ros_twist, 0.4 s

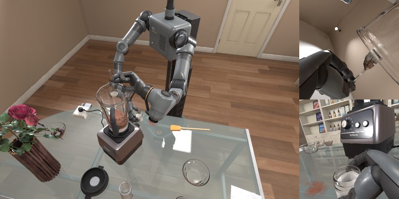R 429 201 33, -38 67 -63, 74 63 23, 57, tips 17 8 124, 27 82 125, 6 82 125, -15 75 121. L 632 381 578, 89 -43 13, 44 89 -13, 0, tips 17 -41 122, 24 -53 124, 6 -53 123, -14 -43 57. Camera 805 926 1035, -39 -59 -71, -84 54 1

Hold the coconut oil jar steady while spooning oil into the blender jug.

right_twist: {linear: {x: 0.000, y: 0.000, z: 0.000}, angular: {x: 0.00, y: 0.00, z: 0.00}}
right_gripper: {position: 0.042}
right_thumb: {thumb_x: 0.000, thumb_y: 0.000, thumb_z: 0.000}
right_index: {index_x: 0.000, index_y: 0.000, index_z: 0.000}
right_middle: {middle_x: 0.000, middle_y: 0.000, middle_z: 0.000}
right_ring: {ring_x: 0.000, ring_y: 0.000, ring_z: 0.000}
left_twist: {linear: {x: 0.006, y: 0.032, z: -0.011}, angular: {x: -0.36, y: 0.10, z: 0.05}}
left_gripper: {position: 0.000}
left_thumb: {thumb_x: 0.000, thumb_y: 0.000, thumb_z: 0.000}
left_index: {index_x: 0.000, index_y: 0.000, index_z: 0.000}
left_middle: {middle_x: 0.000, middle_y: 0.000, middle_z: 0.000}
left_ring: {ring_x: 0.000, ring_y: 0.000, ring_z: 0.000}
